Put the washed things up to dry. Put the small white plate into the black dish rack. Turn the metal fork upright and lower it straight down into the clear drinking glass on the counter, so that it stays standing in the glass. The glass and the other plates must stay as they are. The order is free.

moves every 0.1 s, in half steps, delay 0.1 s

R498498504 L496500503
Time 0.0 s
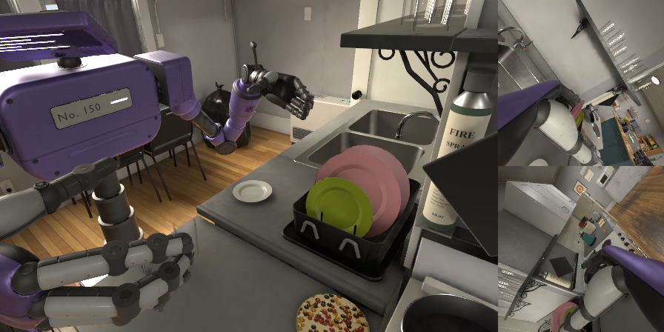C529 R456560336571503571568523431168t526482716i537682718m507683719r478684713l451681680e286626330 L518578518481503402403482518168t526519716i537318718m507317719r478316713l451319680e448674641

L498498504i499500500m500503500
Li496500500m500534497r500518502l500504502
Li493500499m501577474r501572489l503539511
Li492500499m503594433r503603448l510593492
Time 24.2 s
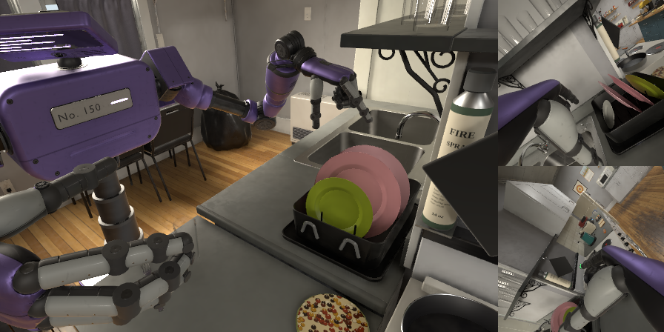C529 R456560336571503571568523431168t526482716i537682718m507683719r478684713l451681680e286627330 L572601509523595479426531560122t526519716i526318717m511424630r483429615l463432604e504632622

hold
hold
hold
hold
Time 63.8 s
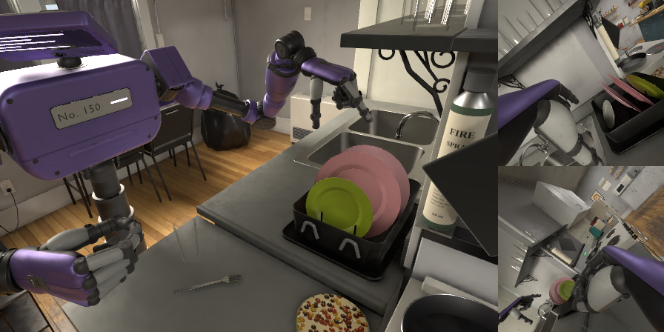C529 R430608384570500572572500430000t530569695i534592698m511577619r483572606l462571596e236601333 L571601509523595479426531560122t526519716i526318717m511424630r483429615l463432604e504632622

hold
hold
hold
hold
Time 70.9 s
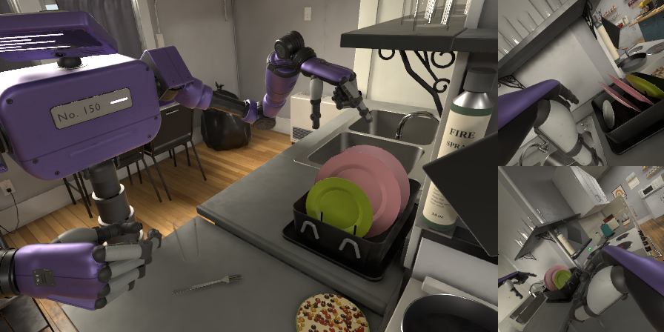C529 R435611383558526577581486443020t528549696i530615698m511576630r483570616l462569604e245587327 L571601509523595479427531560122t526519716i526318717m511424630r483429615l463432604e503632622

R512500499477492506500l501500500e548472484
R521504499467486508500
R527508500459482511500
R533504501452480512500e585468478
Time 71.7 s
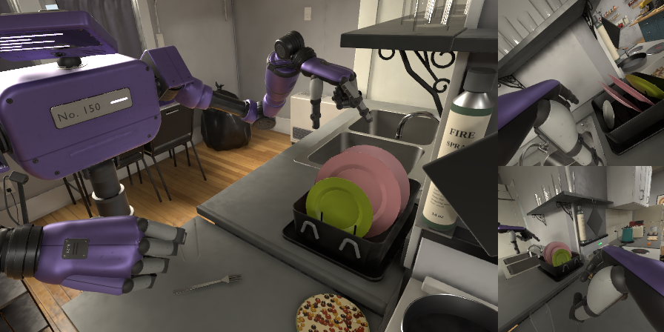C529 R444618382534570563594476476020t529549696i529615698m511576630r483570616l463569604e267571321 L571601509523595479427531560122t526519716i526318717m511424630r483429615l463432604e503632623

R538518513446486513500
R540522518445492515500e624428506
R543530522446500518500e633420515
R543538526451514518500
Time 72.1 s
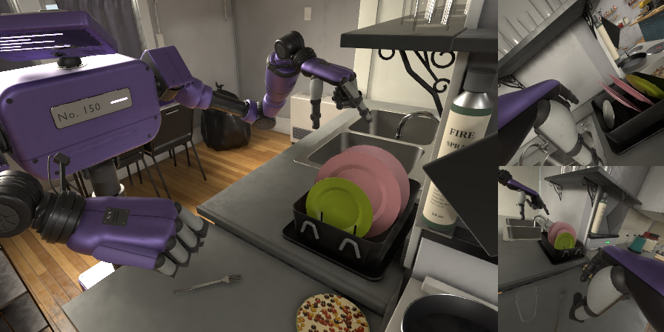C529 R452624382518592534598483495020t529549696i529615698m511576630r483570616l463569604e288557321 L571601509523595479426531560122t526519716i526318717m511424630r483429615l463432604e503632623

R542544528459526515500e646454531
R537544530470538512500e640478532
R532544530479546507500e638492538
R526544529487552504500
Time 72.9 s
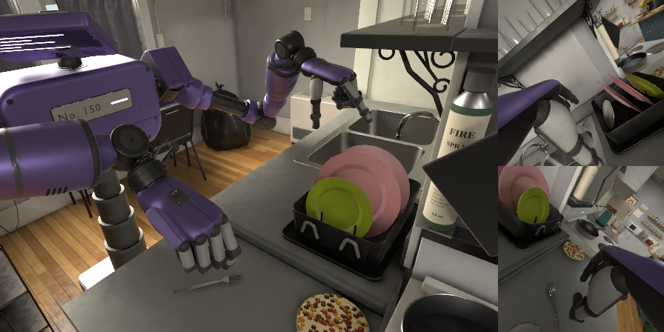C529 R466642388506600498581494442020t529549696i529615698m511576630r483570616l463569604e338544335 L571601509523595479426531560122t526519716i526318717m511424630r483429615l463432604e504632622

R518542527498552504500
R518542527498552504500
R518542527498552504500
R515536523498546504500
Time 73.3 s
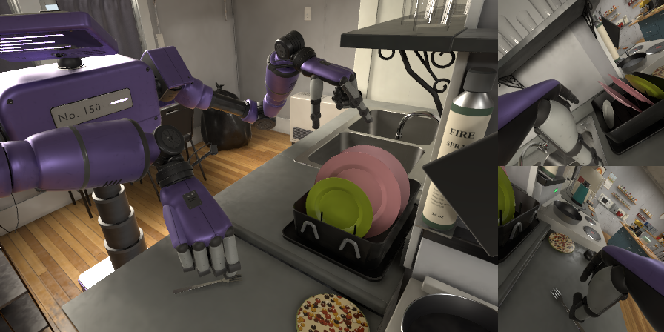C529 R471650392504600497551495414020t529549696i529615698m511576630r483570616l463569604e360548346 L571601509523595479426531560122t526519716i526318717m511424630r483429615l463432604e504632622

R510530521498536504500
R506520514498522504500
R502512510499512502500
hold
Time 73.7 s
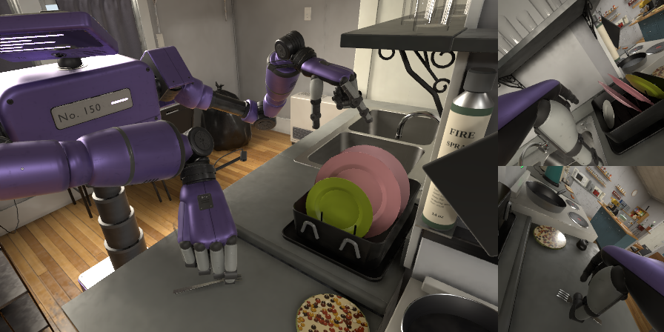C529 R474656395501600496525496403020t529549696i529615698m511576630r483570616l463569604e374553357 L572601509523595479426531560122t526519716i526318717m511424630r483429615l463432604e504632622

R498502504500500500500
hold
hold
hold
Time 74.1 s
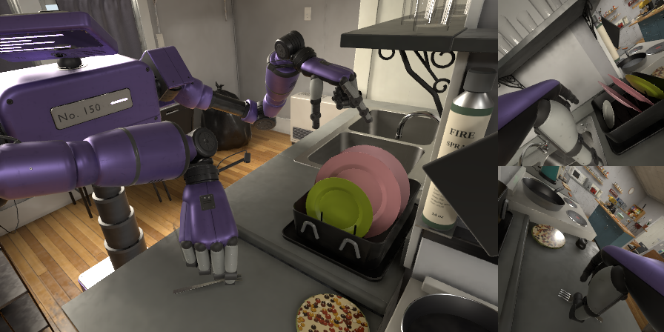C529 R474657395501600495523495403020t529549696i529615698m511576630r483570616l463569604e375554358 L571601509523595479426531560122t526519716i526318717m511424630r483429615l463432604e504632622

R496498503
hold
R496496504
hold
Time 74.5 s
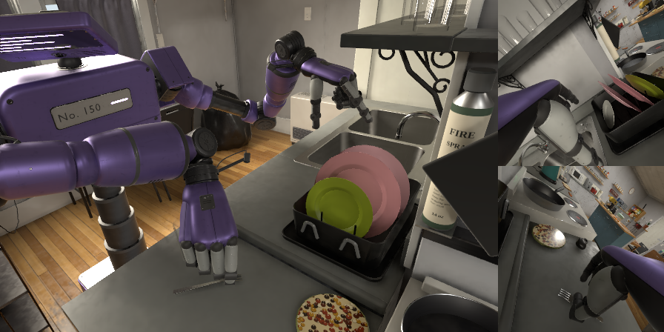C529 R474657395501600495523495403020t529549696i529615698m511576630r483570616l463569604e375554358 L571601509523595479426531560122t526519716i526318717m511424630r483429615l463432604e504632622

hold
hold
hold
R496498503
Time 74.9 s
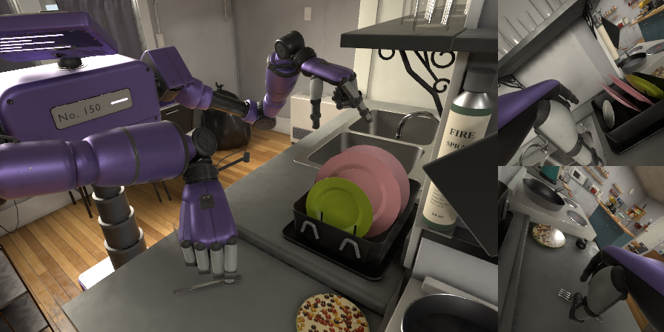C529 R474657396501600496523495403020t529549696i529615698m511576630r483570616l463569604e375554358 L571601509523595479426531560122t526519716i526318717m511424630r483429615l463432604e504632622

hold
hold
hold
hold
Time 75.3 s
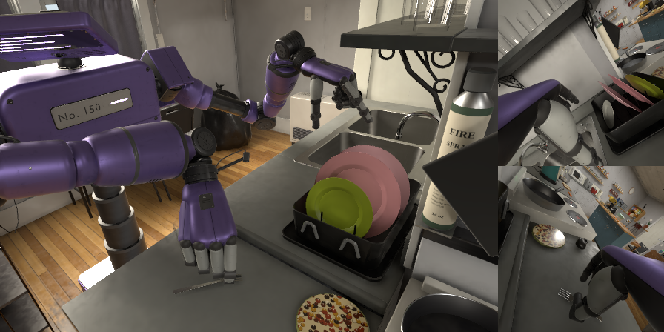C529 R473657396501600496523495403020t529549696i529615698m511576630r483570616l463569604e375554358 L571601509523595479426531560122t526519716i526318717m511424630r483429615l463432604e504632622

hold
R499502502
R497514505
R495530511
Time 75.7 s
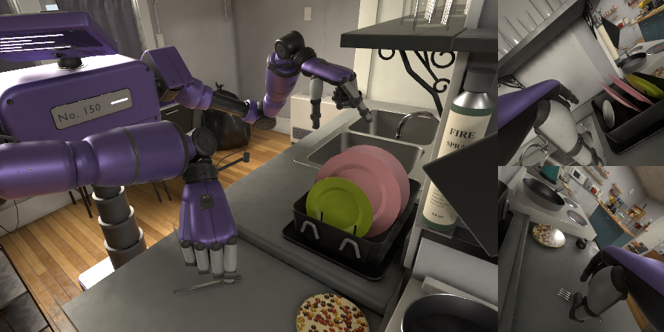C529 R473657396501600496523495403020t529549696i529615698m511576630r483570616l463569604e375554358 L571601509523595479426531560122t526519716i526318717m511424630r483429615l463432604e504632622

R495542515
R495546515
R496538512501498498500
R496528507
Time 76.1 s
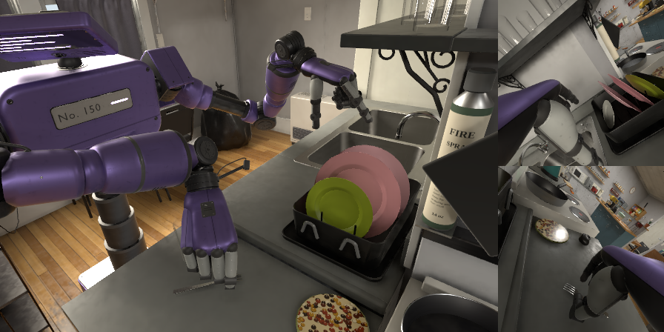C529 R473665398501600496523496403020t529549696i529615698m511576630r483570616l463569604e377558359 L571601509523595479426531560122t526519716i526318717m511424630r483429615l463432604e504632622

R496520503500500500500
R497516501
R499508502
hold
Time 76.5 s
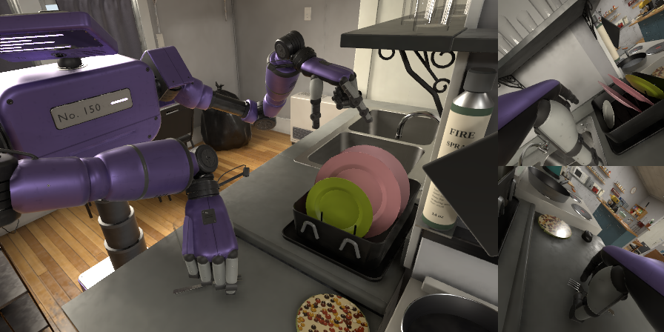C529 R473671399501600496524496403020t529549696i529615698m511576630r483570616l463569604e378562359 L571601509523595479426531560122t526519716i526318717m511424630r483429615l463432604e504632622

R497500501t501500500
hold
hold
R499502502
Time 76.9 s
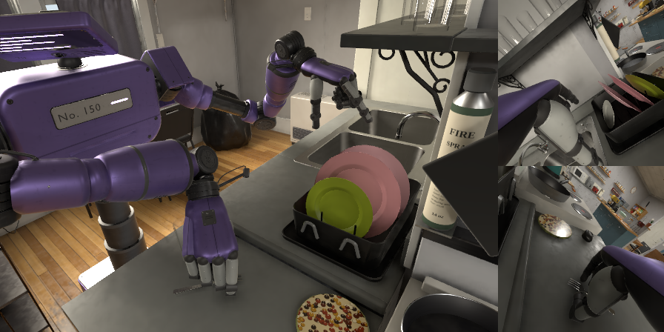C529 R473671399501600496524496403020t529550696i529615698m511576630r483570616l463569604e378562359 L571601509523595479426531560122t526519716i526318717m511424630r483429615l463432604e504632622

hold
hold
R499504502
hold
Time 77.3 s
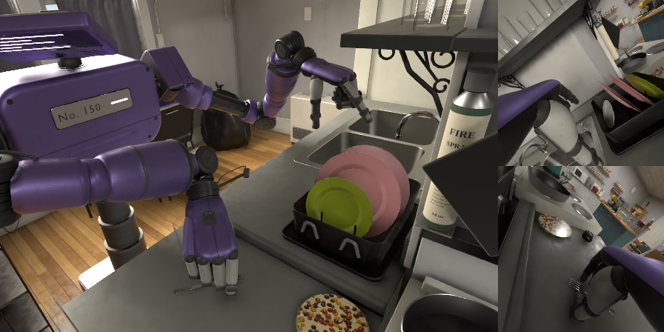C529 R473671399501600496524496403020t529550695i529615698m511576630r483570616l463569604e378562359 L571601509523595479426531560122t526519716i526318717m511424630r483429615l463432604e504632622

hold
hold
hold
Rt501499501
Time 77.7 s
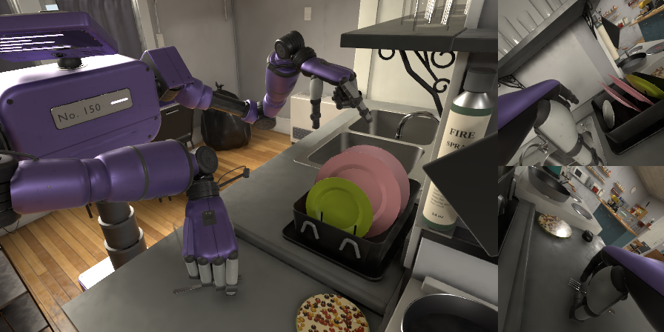C529 R473671399501600496524496403020t529550695i529615698m511576630r483570616l463569604e378562359 L571601509523595479426531560122t526519716i526318717m511424630r483429615l463432604e504632622

hold
hold
hold
hold
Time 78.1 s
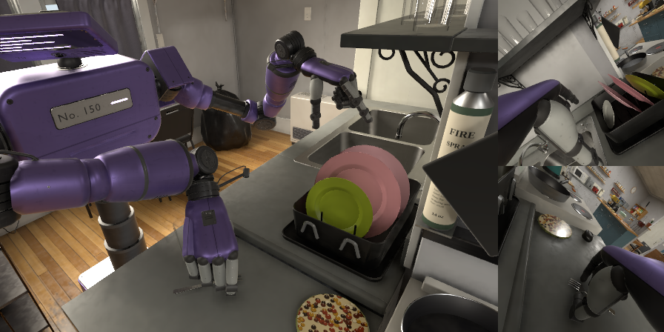C529 R473671399501600496524496403020t529550695i529615698m511576630r483570616l463569604e378562359 L571601509523595479426531560122t526519716i526318717m511424630r483429615l463432604e504632622

hold
hold
hold
Ri499500501
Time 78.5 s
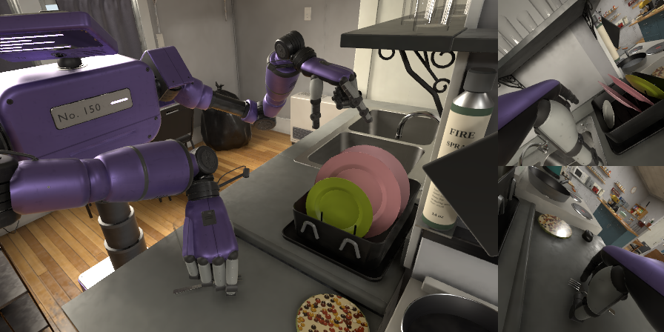C529 R473671399501600496524496403020t529550695i529615698m511576630r483570616l463569604e378562359 L571601509523595479426531560122t526519716i526318717m511424630r483429615l463432604e504632622

hold
Rt501505500i500495500
hold
Rt500505500i501495500
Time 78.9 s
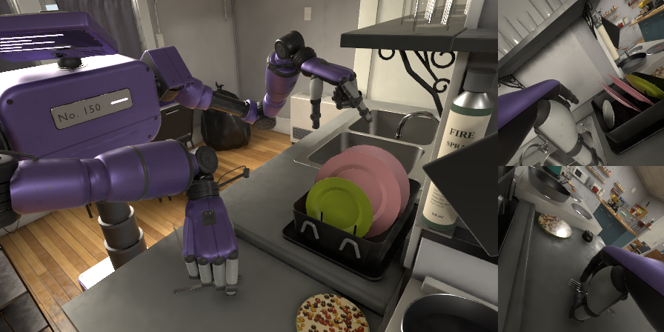C529 R473671399501600496524496403019t529550696i529614698m511576630r483570616l463569604e378562359 L571601509523595479426531560122t526519716i526318717m511424630r483429615l463432604e504632622

R496504503i501495500
Rt500502500
R496506503i500495500
Rt500502500i500496500
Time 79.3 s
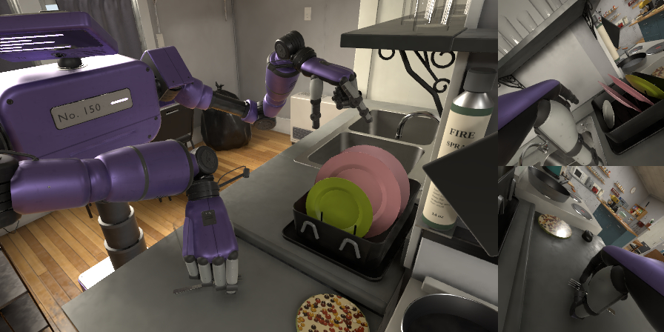C529 R473671399501600496523495403011t530555695i530609698m511576629r483570616l463569604e378562359 L571601509523595479426531560122t526519716i526318717m511424630r483429615l463432604e504632622

Rt500503501i500496501
Ri500496501
Rt500503500i500496500
Rt500503500i501495500
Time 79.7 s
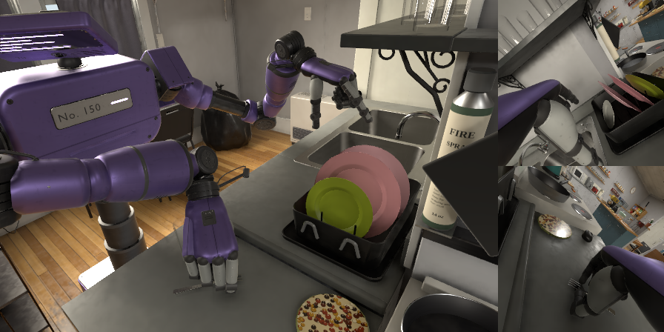C529 R473671399501600496523495403007t530558696i531605698m511576629r483570616l463569604e378562359 L571601509523595479426531560122t526519716i526318717m511424630r483429615l463432604e504632622

Rt500504500i499500500
Rt500501499i500497499m500500499r499500499l500500499
Rt500502499m500500496r499501496l500500497
R497504501i500496499m500500495r500500495l500501496
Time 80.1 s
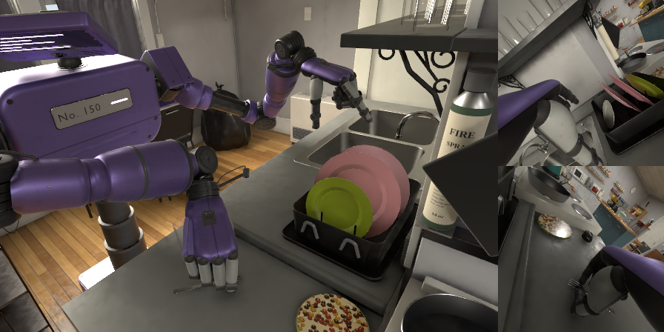C529 R473671399501600496523495403004t529560696i531604698m511576629r483570616l463569604e378562359 L571601509523595479426531560122t526519716i526318717m511424630r483429615l463432604e504632622

Rm500500495r500501495l501501496
Rt500503499m500500496r500501496l501501497
hold
hold
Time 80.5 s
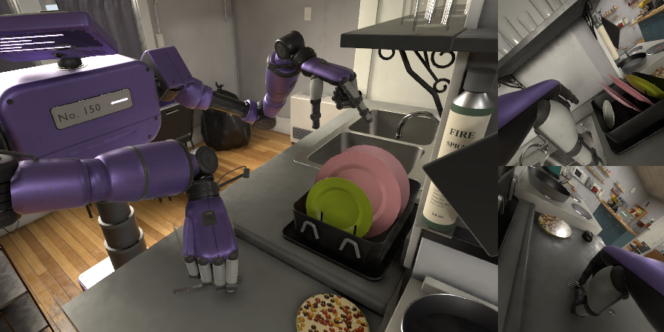C529 R473671399501600496523496403004t530559695i531603697m511576623r483571610l463570599e378562359 L571601509523595479426531560122t526519716i526318717m511424630r483429615l463432604e504632622

hold
hold
hold
hold
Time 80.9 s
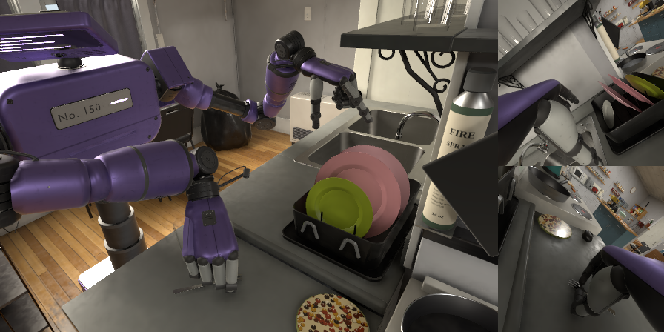C529 R473671399501600496523495403004t529559695i531603697m511576622r483571609l463570598e378562359 L571601509523595479426531560122t526519716i526318717m511424630r483429615l463432604e504632622

hold
hold
hold
hold
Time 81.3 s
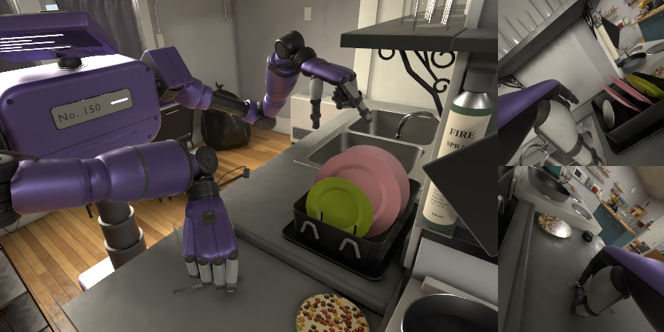C529 R473671399501600496523495403004t529559695i531603697m511576622r483571609l463570598e378562359 L571601509523595479426531560122t526519716i526318717m511424630r483429615l463432604e504632622

hold
hold
hold
hold
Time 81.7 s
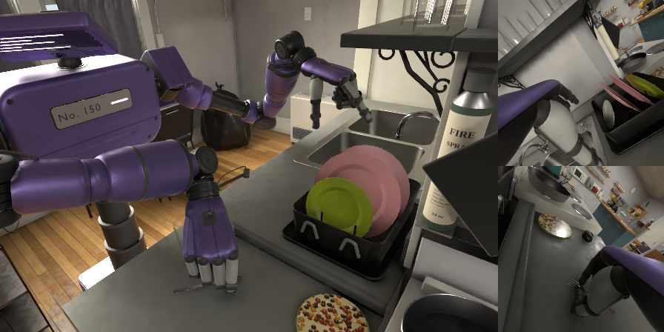C529 R473671399501600496523495403004t529559695i531603697m511576622r483571609l463570598e378562359 L571601509523595479426531560122t526519716i526318717m511424630r483429615l463432604e504632622

hold
hold
hold
hold
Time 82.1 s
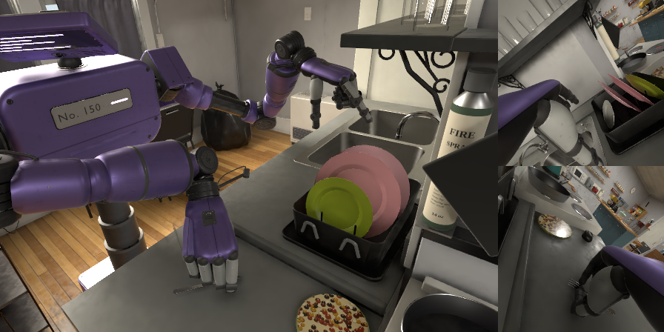C529 R473671399501600496523495403004t529559695i531603697m511576622r483571609l463570598e378562359 L571601509523595479426531560122t526519716i526318717m511424630r483429615l463432604e504632622

hold
hold
hold
hold
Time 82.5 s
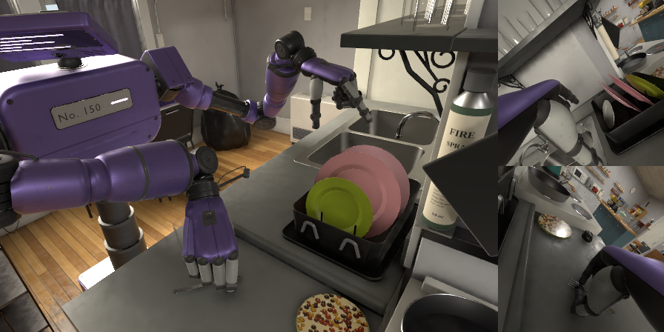C529 R473671399501600496523495403004t529559695i531603697m511576622r483571609l463570598e378562359 L571601509523595479426531560122t526519716i526318717m511424630r483429615l463432604e504632622

hold
hold
hold
hold
